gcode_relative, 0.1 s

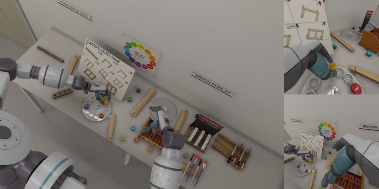R 544 -422 430, -10 57 -82, 98 18 0, 119, tips 21 -14 152, 30 130 154, 6 130 154. L 633 -54 59, -24 -54 -81, -91 40 0, 15, tips 21 -33 154, 23 -81 155, 9 -55 83. Base. Camera 94 -495 1682, 41 13 -90, 50 -86 10

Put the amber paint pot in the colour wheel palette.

T2 G91 G1 X0.4 Y0.5 Z-3.7 A0.0 B0.0 C0.0 S0.4
